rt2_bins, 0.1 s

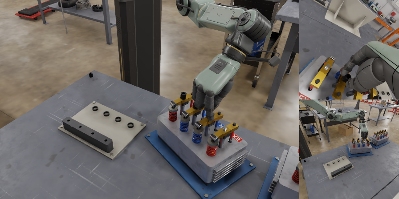R 775 -241 198, -1 -3 -100, 7 -100 3, 0, tips 7 46 148, 32 64 150, 8 54 84, -13 51 74. Base. Camera 1205 -687 703, -69 39 -61, 50 87 -1

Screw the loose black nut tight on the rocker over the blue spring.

0 128 128 128 128 128 128 255 129 128 128 128 128 128 128 128 128 128 128 128 128 128 128
